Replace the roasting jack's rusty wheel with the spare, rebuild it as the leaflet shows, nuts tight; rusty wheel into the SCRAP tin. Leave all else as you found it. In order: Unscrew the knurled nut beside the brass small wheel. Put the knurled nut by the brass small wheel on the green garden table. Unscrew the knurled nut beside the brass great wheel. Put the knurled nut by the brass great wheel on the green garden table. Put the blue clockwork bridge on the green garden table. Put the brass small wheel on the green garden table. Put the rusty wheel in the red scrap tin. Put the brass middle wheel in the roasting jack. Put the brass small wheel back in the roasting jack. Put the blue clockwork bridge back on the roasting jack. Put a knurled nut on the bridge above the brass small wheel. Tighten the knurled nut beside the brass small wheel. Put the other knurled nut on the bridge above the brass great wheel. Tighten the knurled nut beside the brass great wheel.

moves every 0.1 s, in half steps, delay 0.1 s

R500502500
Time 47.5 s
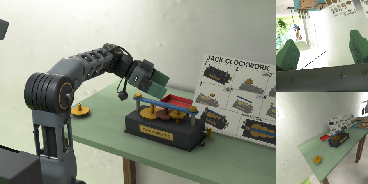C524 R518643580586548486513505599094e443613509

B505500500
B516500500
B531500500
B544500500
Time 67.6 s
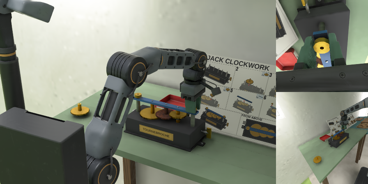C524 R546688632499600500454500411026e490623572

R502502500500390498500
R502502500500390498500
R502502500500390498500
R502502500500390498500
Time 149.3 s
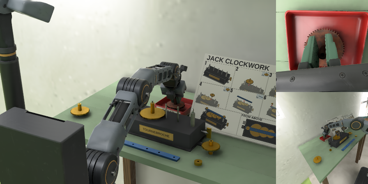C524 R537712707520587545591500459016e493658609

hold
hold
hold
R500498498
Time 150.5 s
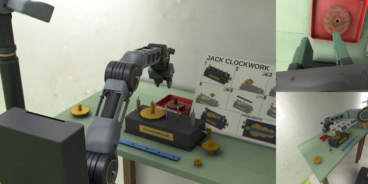C524 R521689698516588545594500465040e485639598

R392488469496484501500
R390498471495482503500
R387506472493480503500
R387512474493480503500
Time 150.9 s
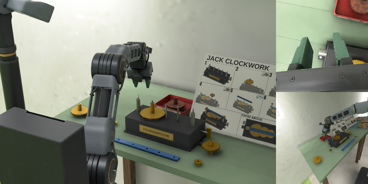C524 R497686691510590543597500477040e475629589

R388520476495480503500
R388524476496478501500
R388528476494478501500
R390532477494478501500
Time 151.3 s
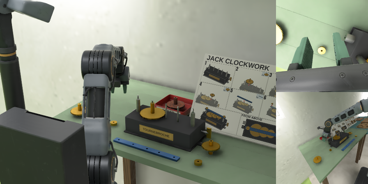C524 R473690685503591541600500493040e467624584

R394536478496478501500
R396540478496478501500
R408542481496480501500
R427542485498484501500
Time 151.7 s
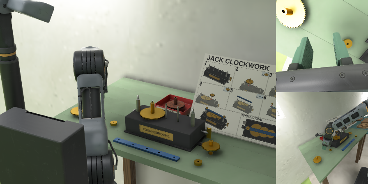C524 R450698679497593537600500509040e460623582

R457532490500490502500
R481520496
R494510499500498500500
hold
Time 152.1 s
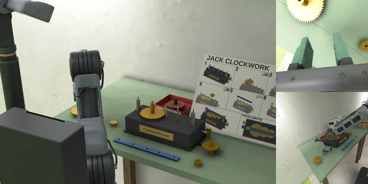C524 R442704678494593537599500515040e457624583

hold
hold
R490498518500498500500
R478494540502496500500
R465496562502496500500
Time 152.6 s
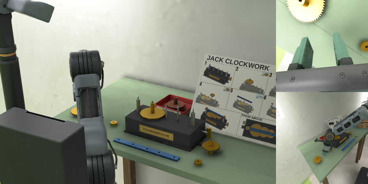C524 R441703679494593537599500516040e457625584

R459498571502496500500
R466506558502496500500
R482512533
R493508513
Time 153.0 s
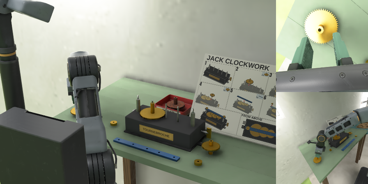C524 R434703692493592537598500519040e453633595

hold
hold
hold
R500514508
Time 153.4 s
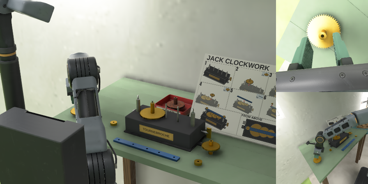C524 R433704694492592538598500519040e453634596

R498528516
R498536518
R496536516500498500460
R497532514
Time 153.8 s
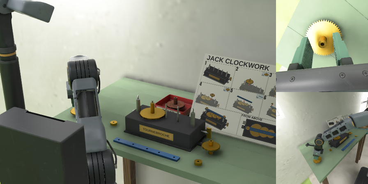C524 R432709697492592538598500520040e452637599

R500526510
R501514506
hold
hold
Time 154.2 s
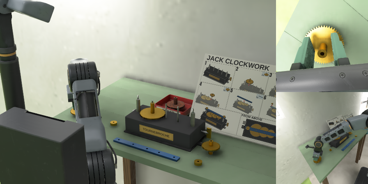C524 R432713699492592538598500520029e452640602

hold
hold
hold
R503478497
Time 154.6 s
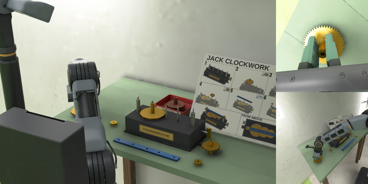C524 R432713699492592538598500520016e452640602

R510452494500502500500
R530428484502504500500
R551422473500508500500
R568426462500510500500
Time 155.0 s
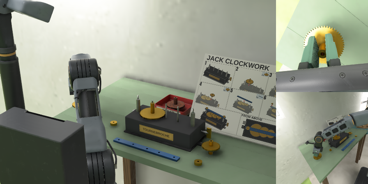C524 R436702697493592538598500518016e453636599

R575436460500510500500
R582444457500510500500
R584450456500510500500
R587454452498512500500
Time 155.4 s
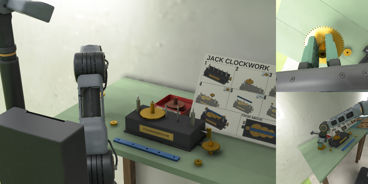C524 R453689688496592539599500511016e460627588

R589458453498514500500
R589462453500516500500
R591466451500516500500
R592468449500516498500
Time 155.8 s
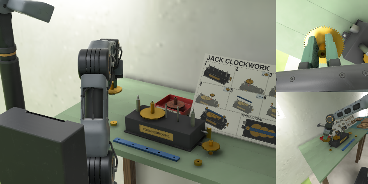C524 R472680678499592539600501500016e465621577

R594470450499518498500
R594474450498518500500
R594478450500518500500
R596482448500520500500
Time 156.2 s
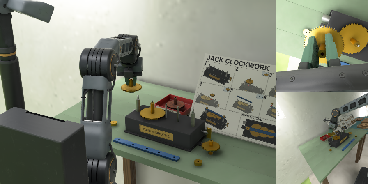C524 R492674667505592539599500487016e469617568

R596486448500520500500
R596496448500522500500
R592504449499522498500
R578518456499518498500
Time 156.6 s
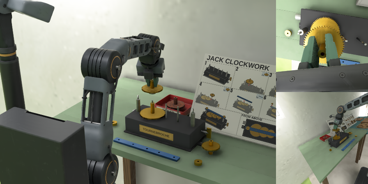C524 R513672656510592538596501472016e472616563

R559528468500514500500
R533528483500510500500
R512520494
R502510499
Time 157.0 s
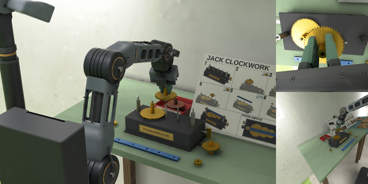C524 R523677651514592536593500463016e474616562

hold
hold
hold
R500504498
R500508498
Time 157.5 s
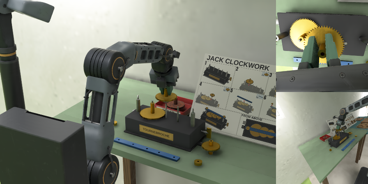C524 R523678651514592536593500463016e474616562

R500510500
R498510500
R498514500
R500516500
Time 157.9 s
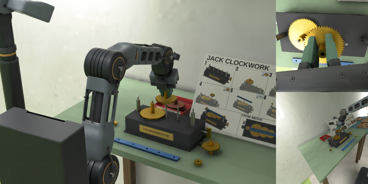C524 R523680651514592536593500463016e474616562

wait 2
R500500498
hold
R500502500
R500514500
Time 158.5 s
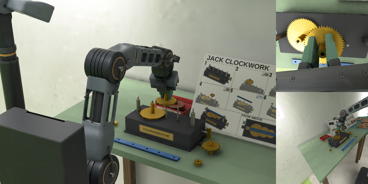C524 R523682651514592536593500463016e474616563

R500530500
R500540500
R500544500
R500542500
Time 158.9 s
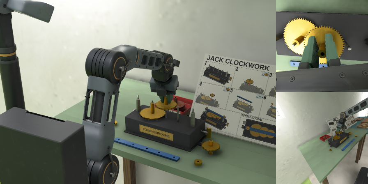C524 R523687651514592536593500463016e475617564

R500538500
R500528498
R500520498
R500510500
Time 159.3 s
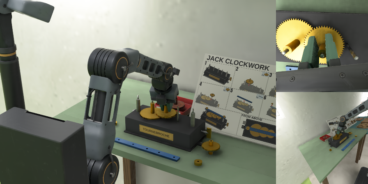C524 R523695651514592536593500463016e476618566

hold
R500504500
hold
hold
R500502500
R500502500500500500524
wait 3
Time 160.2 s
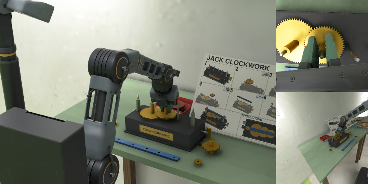C524 R523696651514592536593500463016e477618566

hold
hold
hold
hold
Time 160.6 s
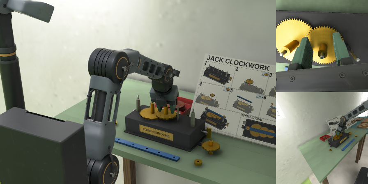C524 R523696651514592536593500463040e477618566

R500498500
R499478496
R501458488500502500500
R513442470500508500500
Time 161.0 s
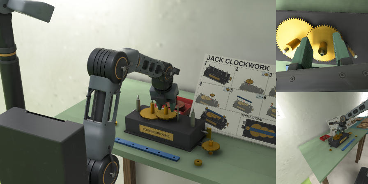C524 R523693650514592536593500463040e476617565

R530440451500514500500
R548458435500522500500
R560480426500530500500
R569500424500534500500
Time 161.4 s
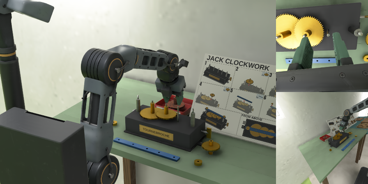C524 R531682639519592534587500451040e473615557

R571512422500534500500
R570526426500532498500
R568536427500532498500
R565548431500532498500
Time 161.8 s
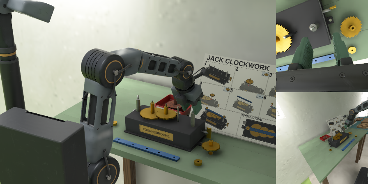C524 R546685623527592529573501431040e473614554

R559558438500528498500
R543564455500522500500
R527562471498514500500
R514546485
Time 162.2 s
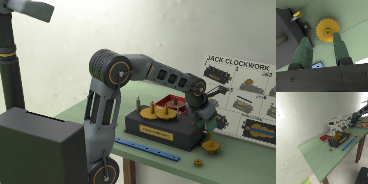C524 R557697611532592524558501419040e478615555

R505526495500502500500
R500510498
R500506500
hold
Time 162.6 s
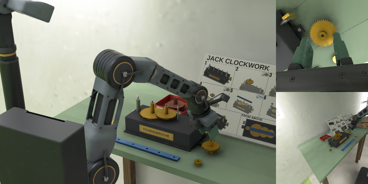C524 R559701610533592523557501418040e481616556

hold
R505516503
R510530509
R514538509
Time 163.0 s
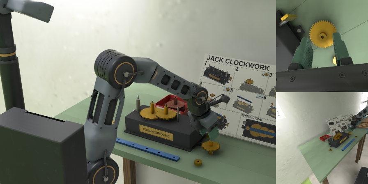C524 R559704610533592523557500418040e482617557

R514536509499500498460
R513532507
R509528506500500500500
R505516503
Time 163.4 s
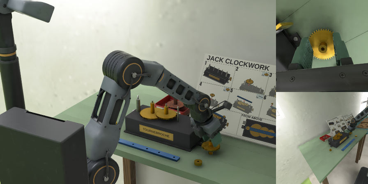C524 R562711612534591523557499418036e487619561

hold
hold
hold
hold
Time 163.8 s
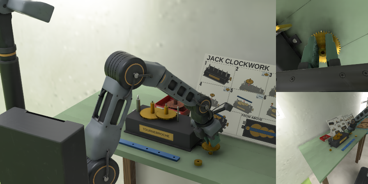C524 R563712613533591523557500418016e489620562

hold
R498478500
R492450500500498500500
R473426500500490500500
R456416504500482500500
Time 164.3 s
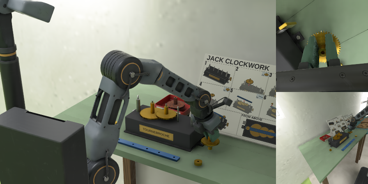C524 R561705612533591523558500419016e486618560

R443414514500474500500
R436420526500468502500
R438430545500464502500
R443436561500462500500
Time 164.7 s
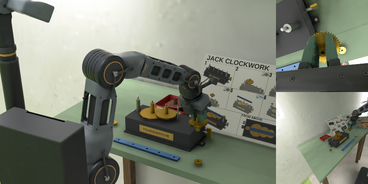C524 R549687616527592529574500432016e474614552

R450446577500460500500
R456454584500460500500
R460470583500466500500
R463486573502472500500
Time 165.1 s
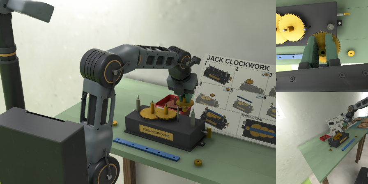C524 R538675633518592536590499456016e472614554

R473500547502482500500
R487510522
R494508507500498500500
R498504501500498500500
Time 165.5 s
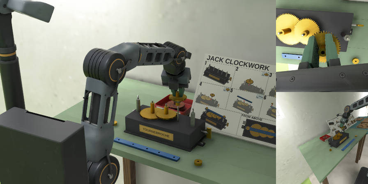C524 R533675641514591538594500466016e474615558

hold
hold
R504506511
R506512520
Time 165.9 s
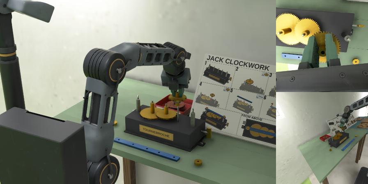C524 R533676641514591538594500466016e474615558

R505514515
R501512504
R500514498
R500516498
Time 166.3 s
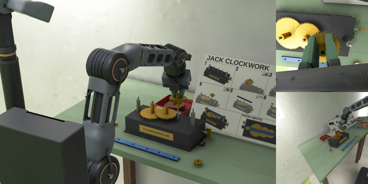C524 R534678644514591538594500466016e476616560

R500510500
hold
hold
hold
R500516498
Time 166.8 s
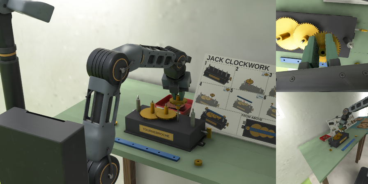C524 R534680644514591538594500466016e476616561

R500532498
R500542500
R500544500
R500542500
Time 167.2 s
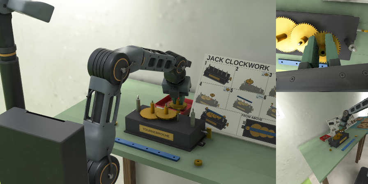C524 R534686644514591538594500466016e477617562

R500538500
R500530500
R500520498
R500510498
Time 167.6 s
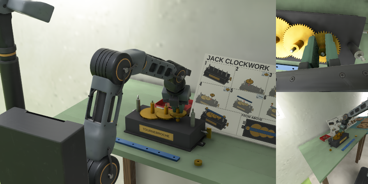C524 R534694644514591538594500466016e479617564

hold
hold
R500502500
R500502500500500500525
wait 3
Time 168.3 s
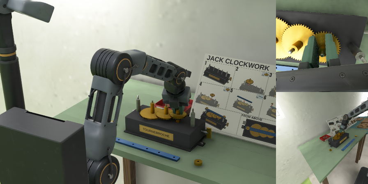C524 R534694644514591538594500466016e479617564

hold
hold
hold
hold
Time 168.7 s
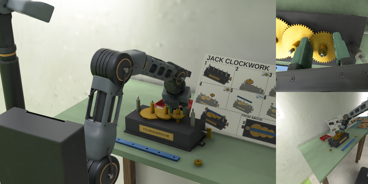C524 R534694644514591538594500466041e479617564

R500498500
R499478496
R493458488498498500500
R475456474491484496500
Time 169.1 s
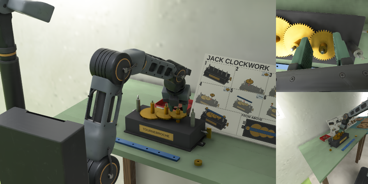C524 R534691643514591538594500466041e478617563

R455470463485466493504
R439504455476444488500
R427538450468426487500
R427560452467418490500
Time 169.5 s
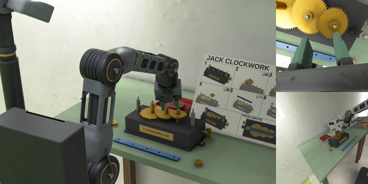C524 R523688634510595529600490499043e472615556

R431568453469416493500
R436574457470414495500
R439576461472416498500
R448574467477430501500
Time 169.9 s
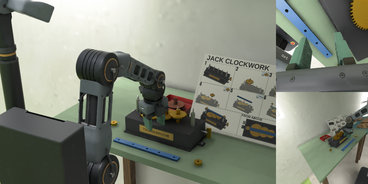C524 R509702624502599510579492561045e470614555

R459568474483448502500
R477548484489472502500
R489528493496490501500
R496512499500498500500
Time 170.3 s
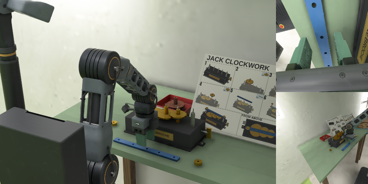C524 R501715620500600500555500583045e471615559

hold
hold
hold
R502516499
R502530499500502500460
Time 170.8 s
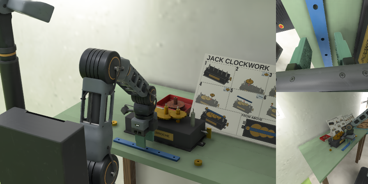C524 R501715620500600500555500584045e471615559

R500534498500500500460
R500528500500500500460
R500518500
R500508500500500500461
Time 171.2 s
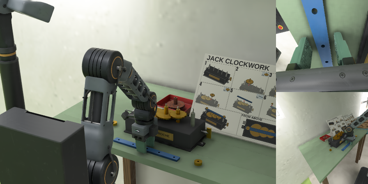C524 R501721619500600500555500583039e473616563

hold
hold
hold
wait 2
R502474500
